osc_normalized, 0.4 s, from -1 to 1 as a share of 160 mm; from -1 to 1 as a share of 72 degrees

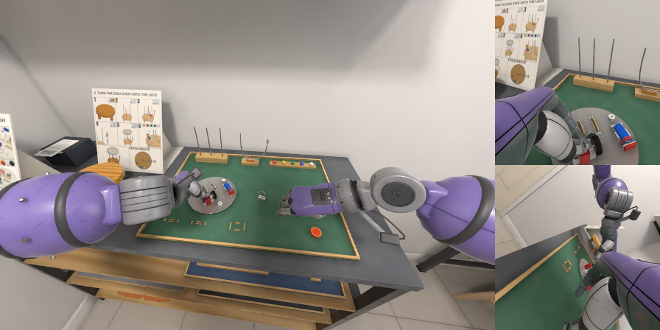R 441 -112 56, 40 23 -89, -7 97 22, 21, tips 15 22 124, 15 72 125, 6 43 74, -10 40 66. L 511 129 55, 28 -42 -86, -84 -55 -1, 0, tips 19 -41 123, 17 -51 124, 7 -44 65, -10 -42 58. Base. Head 0 39. Camera 184 0 427, 78 0 -63, 0 -100 0

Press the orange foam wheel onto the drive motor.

[-0.190, -0.383, -0.079, -0.072, -0.275, 0.186, 0.57, 0.000, 0.000, 0.000, 0.000, 0.000, 0.000, 0.000, 0.000, 0.000, 0.000, 0.000, 0.000, 0.000, 0.000, 0.000, 0.000, 0.000, 0.000, 1.00, 0.002, -0.040, -0.019, 0.007, 0.039, -0.014, 0.000, -0.006, -0.009, 0.000, -0.007, -0.015, 0.000, 0.000, 0.000, 0.000, 0.000]
